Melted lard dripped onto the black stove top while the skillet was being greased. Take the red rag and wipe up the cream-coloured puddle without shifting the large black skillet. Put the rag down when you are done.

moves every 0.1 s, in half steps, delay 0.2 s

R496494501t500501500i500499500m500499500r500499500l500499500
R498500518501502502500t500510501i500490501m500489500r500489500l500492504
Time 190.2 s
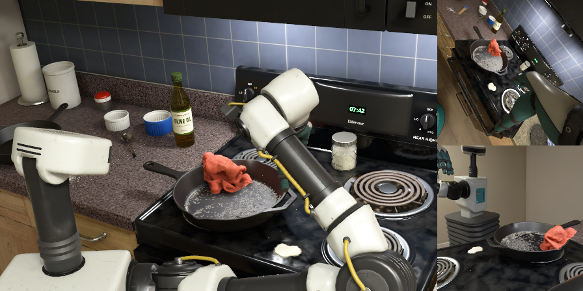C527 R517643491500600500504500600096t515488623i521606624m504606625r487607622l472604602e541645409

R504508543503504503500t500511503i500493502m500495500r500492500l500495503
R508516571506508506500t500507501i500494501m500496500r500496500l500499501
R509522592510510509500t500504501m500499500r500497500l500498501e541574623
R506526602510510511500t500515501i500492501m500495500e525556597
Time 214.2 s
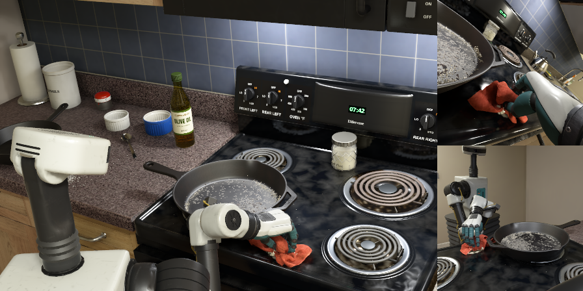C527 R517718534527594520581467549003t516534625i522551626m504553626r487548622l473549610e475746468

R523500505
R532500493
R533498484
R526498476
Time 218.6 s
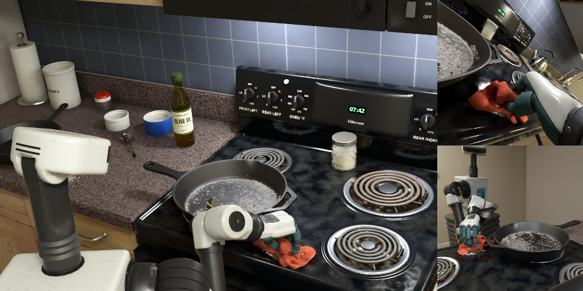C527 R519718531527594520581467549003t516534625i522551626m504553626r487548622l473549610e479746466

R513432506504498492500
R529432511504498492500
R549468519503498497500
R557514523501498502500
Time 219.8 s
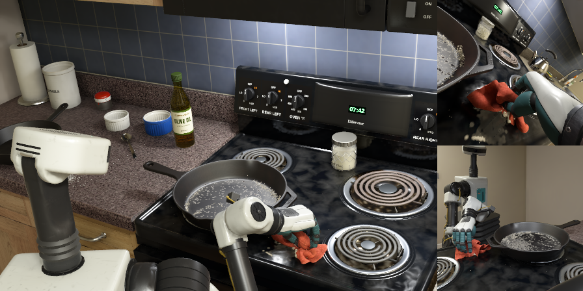C527 R531718535527594520581467549003t516534625i522551626m504553626r487548622l473549610e500741462

R482500498
R479498505
R485498512
R494498513
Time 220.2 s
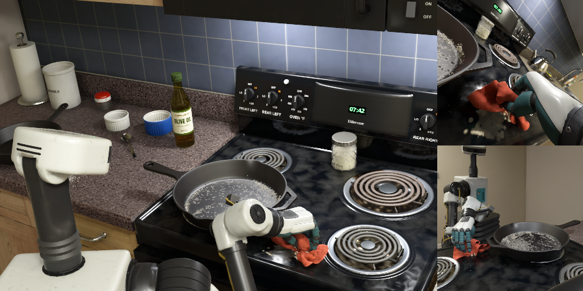C527 R529718534527594520581467549003t516534625i522551626m504553626r487548622l473549610e500742461

R505500507
R511498501
R510498499
hold
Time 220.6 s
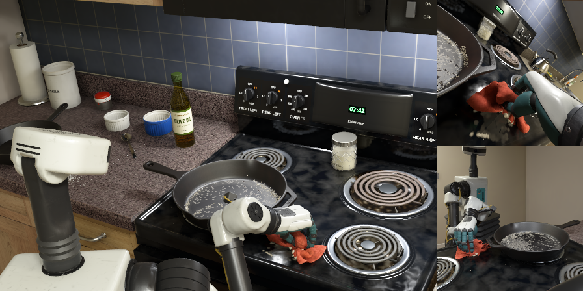C527 R529718536527594520581467549003t516534625i522551626m504553626r487548622l473549610e496742464

hold
hold
hold
hold
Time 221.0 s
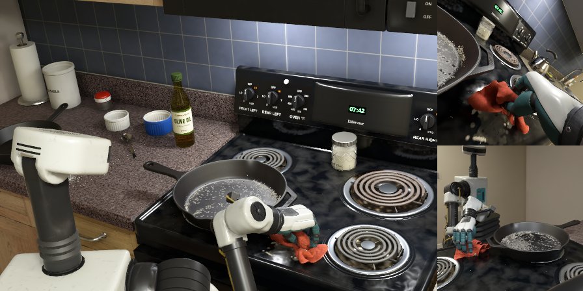C527 R530718536527594520581467549003t516534625i522551626m504553626r487548622l473549610e499742463

hold
hold
hold
hold
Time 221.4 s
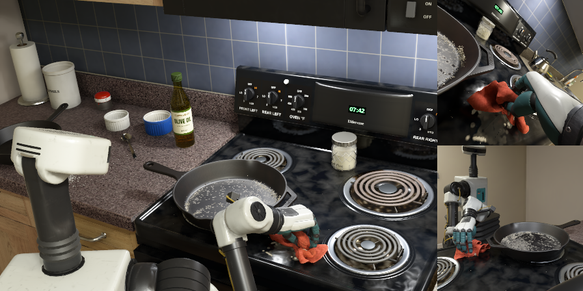C527 R530718536527594520581467549003t516534625i522551626m504553626r487548622l473549610e499742463

hold
hold
R496498495
R492500484
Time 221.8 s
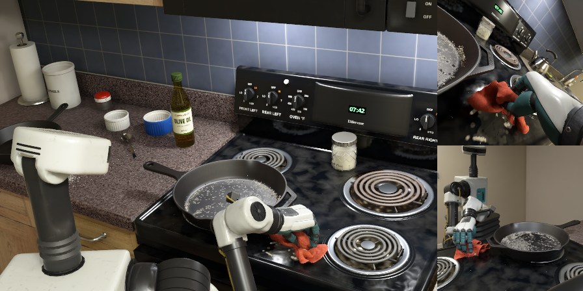C527 R530718536527594520581467549003t516534625i522551626m504553626r487548622l473549610e499742463

R489500474
R485498469
R484498472
R481500477
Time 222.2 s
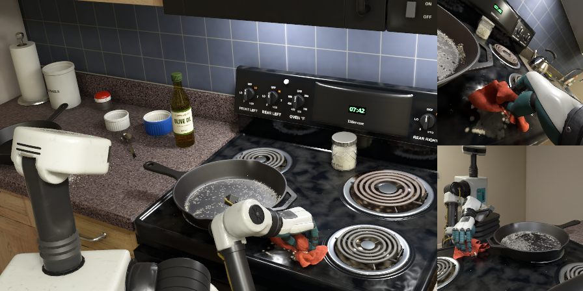C527 R529718533527594520581467549003t516534625i522551626m504553626r487548622l473549610e499742461

R480500479
R478498484
R475500488
R474500492499498503500
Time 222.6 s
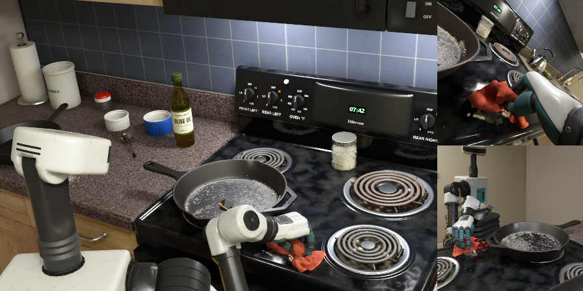C527 R526718529527594520581467549003t516534625i522551626m504553626r487548622l473549610e496744459

R473498497499496504500
R473498501499496504500
R472500504501496504500
R472500505501496504500
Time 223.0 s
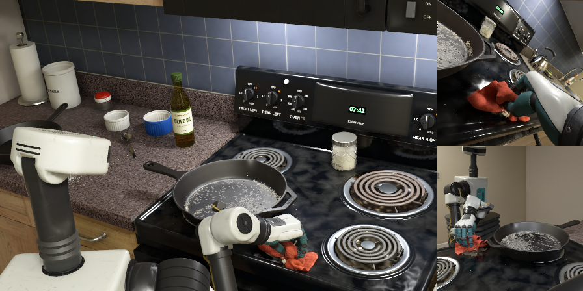C527 R521718528525595520581468550003t516534625i522551626m504553626r487548622l473549610e489746461

R473498507499494504500
R473498507499494504500
R474498509499494504500
R474498509499496504500
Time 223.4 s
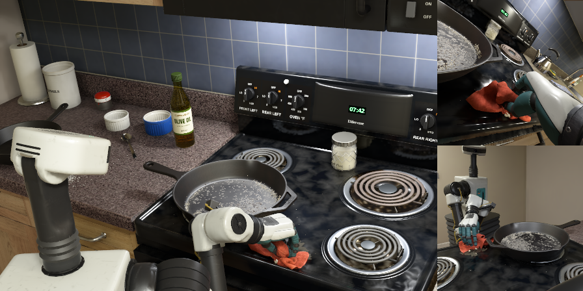C527 R516718529521595521580470553003t516534625i522551626m504553626r487548622l473549610e480747464

R474498511499496504500
R474498511
R475498513501496502500
R477498514
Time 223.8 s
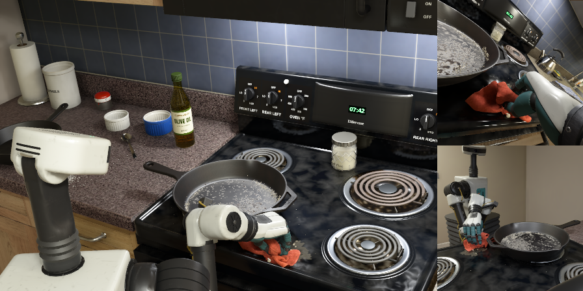C527 R512718531518596522579473555003t516534625i522551626m504553626r487548622l473549610e473746468

R481498517501498502500
R487498517
R492498520
R498498520
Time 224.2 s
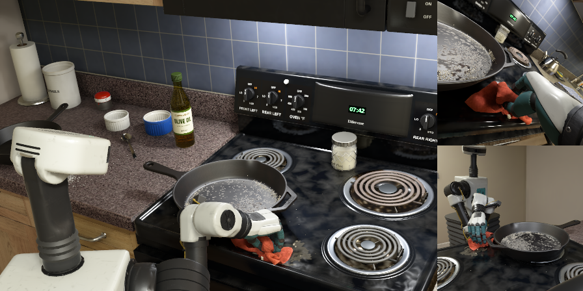C527 R508718535517596522579474556003t516534625i522551626m504553626r487548622l473549610e466745471

R503498520
R508498518
R514500516
R515500514
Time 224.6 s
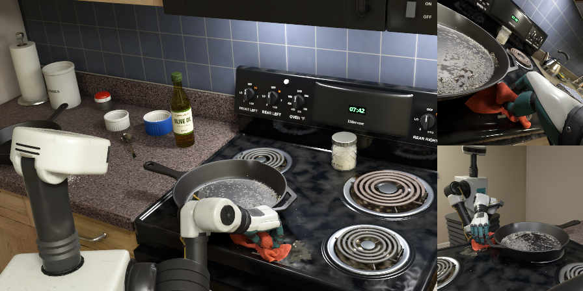C527 R508718539516596522579474556003t516534625i522551626m504553626r487548622l473549610e466744473

R517500511
R518500509
R515500506
R509500501
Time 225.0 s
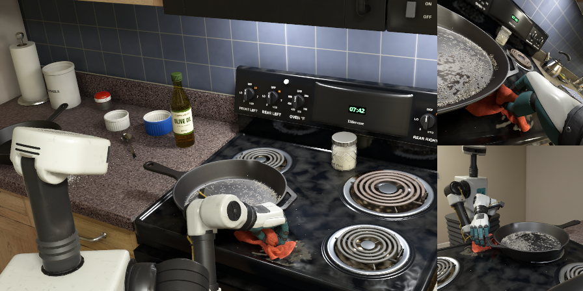C527 R512719542516596522579474556003t516534625i522551626m504553626r487547622l473549610e472744474

hold
hold
R497500499
hold
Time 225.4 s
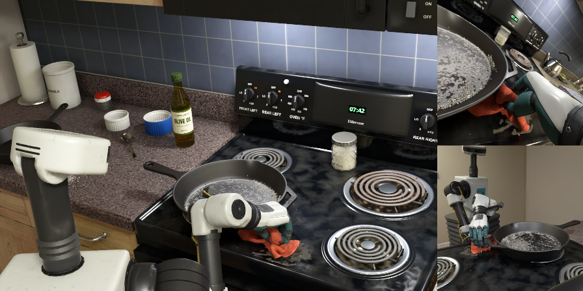C527 R514719542516596522579474556003t516534625i522551626m504553626r487547622l473549610e476743474

hold
hold
hold
hold
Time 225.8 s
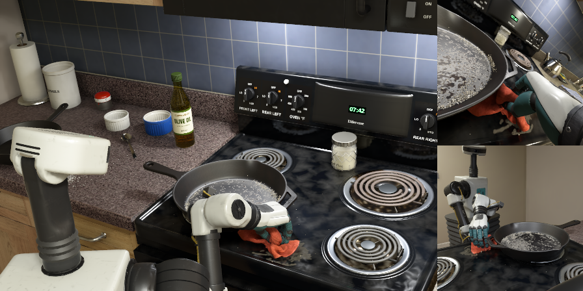C527 R514719542516596522579474556003t516534625i522551626m504553626r487547622l473549610e476743474

hold
hold
hold
hold
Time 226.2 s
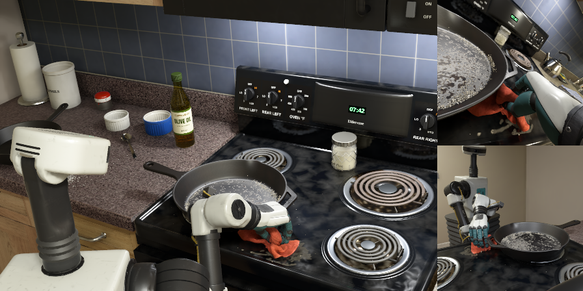C527 R514719542516596522579474556003t516534625i522551626m504553626r487547622l473549610e476743474

hold
hold
hold
hold
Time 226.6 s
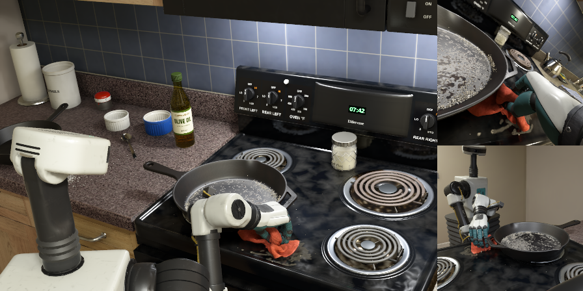C527 R514719542516596522579474556003t516534625i522551626m504553626r487547622l473549610e476743474

hold
hold
hold
hold
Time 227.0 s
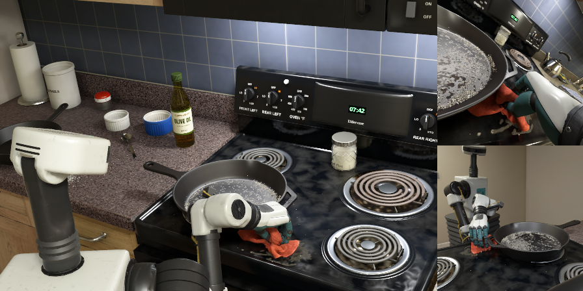C527 R514719542516596522579474556003t516534625i522551626m504553626r487547622l473549610e476743474

hold
hold
R506482485501504496500
R512458473502508489500
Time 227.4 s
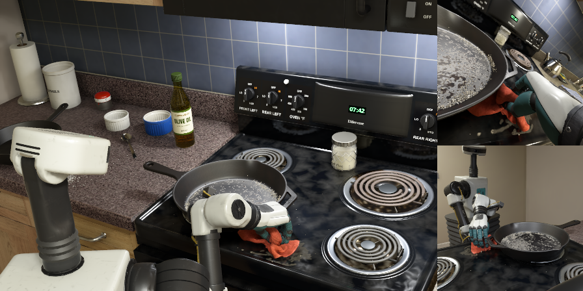C527 R514719542516596522579474556003t516534625i522551626m504553626r487547622l473549610e476743474

R513428470505512483500
R509406476504512482500
R503392484504512482500
R496388495503512484500
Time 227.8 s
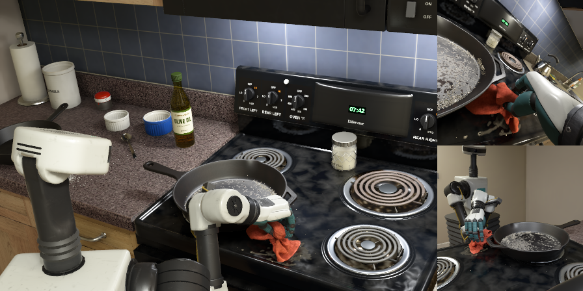C527 R516709538525594523579466551003t516534625i522551626m504553626r487547622l473549610e475742477

R491388505502512487500
R484394516501510489500
R470418542499504498500
R456444568498500507500
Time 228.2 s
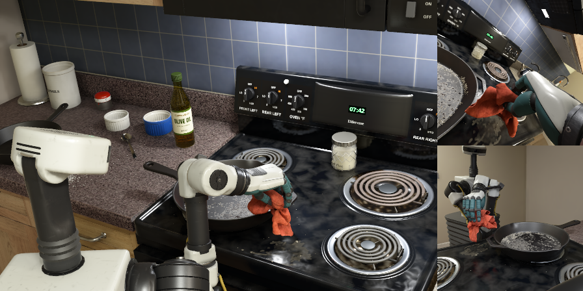C527 R516687538537590522579457543003t516534625i522551626m504553626r487548622l473549610e469730494

R447472584496496512500
R442488590495492517500
R444498589496492518500
R449500583496492518500
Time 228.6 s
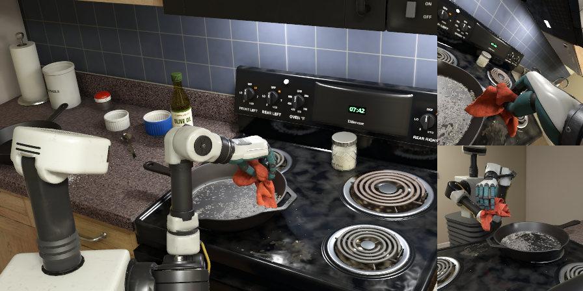C527 R508677552532593520581462545003t516534625i522551626m504553626r487548622l473549610e460715506

R457500566496494514500
R468498547499496509500
R483496523499498504500
R492496507501498502500
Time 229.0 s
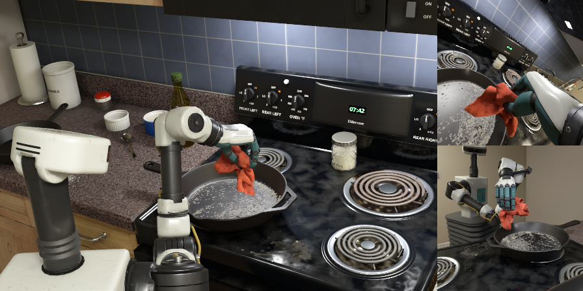C527 R498678568521596517583473550003t516534625i522551626m504553626r487547622l473549610e455707511

hold
hold
hold
hold
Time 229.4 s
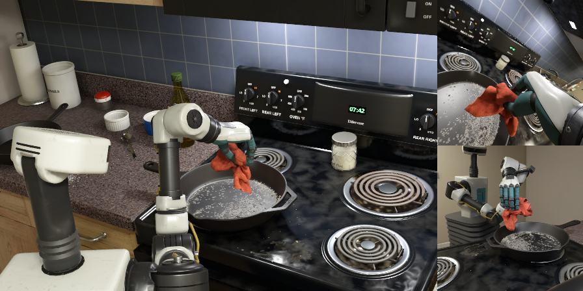C527 R497678570519597518583475550003t516534625i522551626m504553626r487547622l473549610e455705511

hold
hold
hold
hold
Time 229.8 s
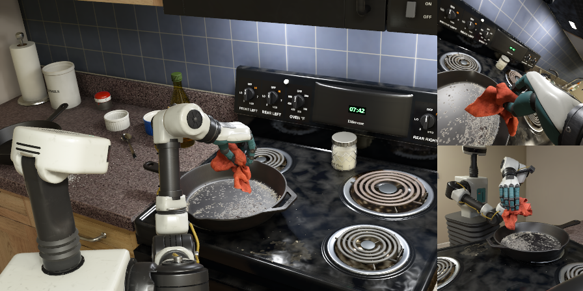C527 R497678570519597518583474550003t516534625i522551626m504553626r487547622l473549610e455705511

hold
hold
hold
hold
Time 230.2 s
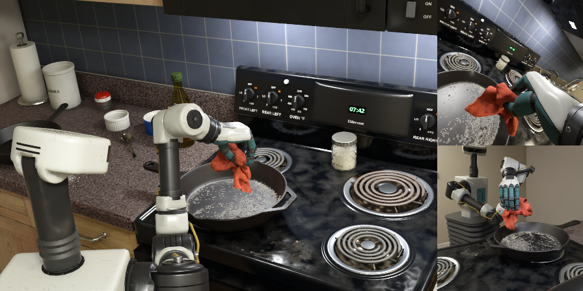C527 R497678570519597518583474550003t516534625i522551626m504553626r487547622l473549610e455705511

hold
hold
hold
hold
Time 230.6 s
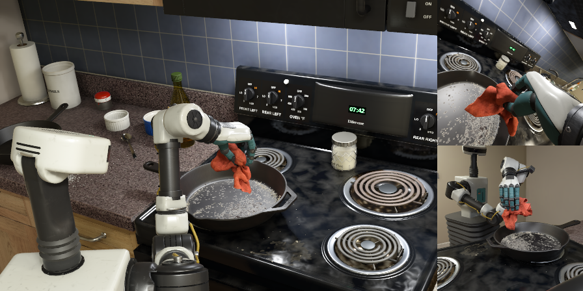C527 R497678570519597518583474550003t516534625i522551626m504553626r487547622l473549610e455705511

hold
R486506515499498504500
R476518534498496507500
R470546542497494510500
